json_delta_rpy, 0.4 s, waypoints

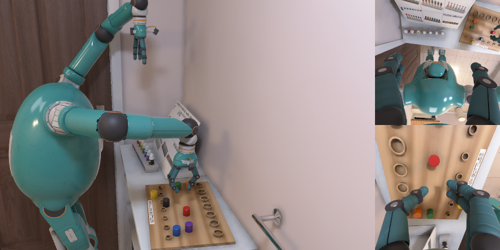R 402 -427 103, -7 1 -100, -100 -1 7, 34, tips 0 -26 145, 12 25 147, -12 25 147. L 339 -4 528, 0 0 -100, 0 -100 0, 126, tips 0 75 145, 12 -74 147, -12 -74 147. Base. Camera 30 -1487 723, 32 89 -32, 94 -33 3

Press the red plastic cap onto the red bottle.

{"right": {"position": {"x": 4.2, "y": -48.2, "z": -30.0}, "rotation": {"roll": -0.8, "pitch": -0.1, "yaw": 0.1}, "thumb": {"thumb_x": 0.0, "thumb_y": -0.7, "thumb_z": 0.0}, "index": {"index_x": 0.0, "index_y": 0.1, "index_z": -0.1}, "middle": {"middle_x": 0.0, "middle_y": 0.4, "middle_z": -0.1}}, "left": {"position": {"x": 0.9, "y": -0.8, "z": -0.2}, "rotation": {"roll": 0.0, "pitch": 0.2, "yaw": 0.1}}, "base": {"forward": -0.7, "left": -0.4, "turn_left": 0.0}}
